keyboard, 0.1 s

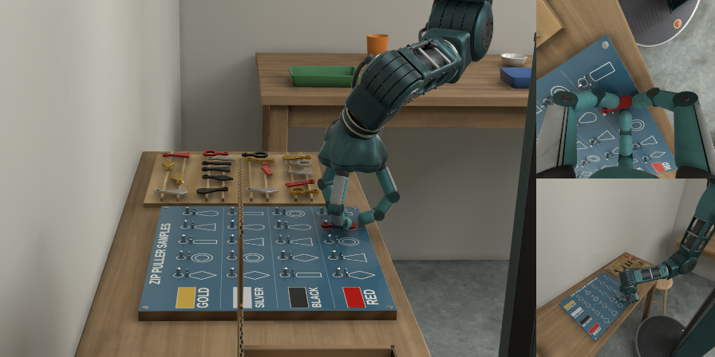R 129 484 1198, 0 100 0, 56 0 -83, 22, tips 0 -19 136, 17 10 137, -16 9 137. Base. Camera 1302, 1 33 95, 100 -2 0

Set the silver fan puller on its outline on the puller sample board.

> a2 r6 w8
